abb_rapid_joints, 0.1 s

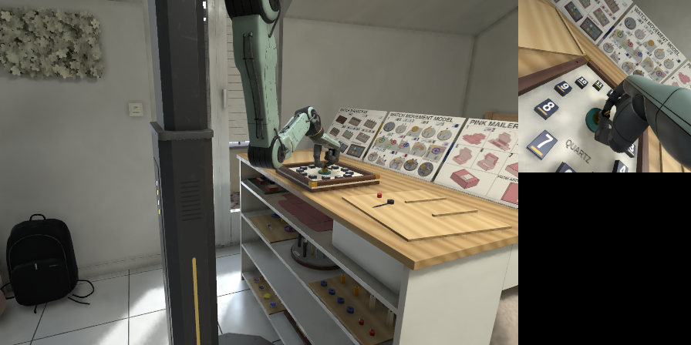R joints -40 7 104 -21 -76 29, 533 301 50, 6 -2 -100, 99 15 5, 6, tips 23 38 128, 25 73 130, 8 54 76, -13 51 67. Torso joints 725. Base. Camera -231 -804 371, 37 90 -25, 93 -38 0
MoveAbsJ [-39.7,6.7,103.7,-21.1,-76.1,29.5], vmax, fine, tool0;
g_MoveTo 6.4;
Set_thumb [22.8,37.9,127.8];
Set_index [24.6,72.5,130.1];
Set_middle [7.9,54.4,75.7];
Set_ring [-13.4,51.3,67.0];
Set_torso [724.6];
Set_base [0.0,0.0,0.0];

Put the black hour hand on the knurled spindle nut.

MoveAbsJ [-39.7,6.5,102.9,-21.2,-75.1,29.9], vmax, fine, tool0;
g_MoveTo 0.0;
Set_thumb [23.4,47.1,123.8];
Set_index [26.1,62.7,125.5];
Set_middle [7.9,53.5,76.2];
